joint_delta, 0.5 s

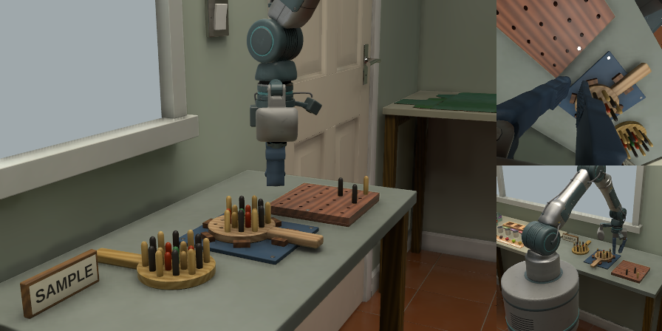R joints 16 50 94 1 35 -38, 598 -161 905, 0 1 -100, -36 93 1, 16. Torso joints 282. Base. Camera 235 839 1200, 37 -90 -25, -93 -38 -2

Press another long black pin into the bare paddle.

R611458613488433456500 B500500500
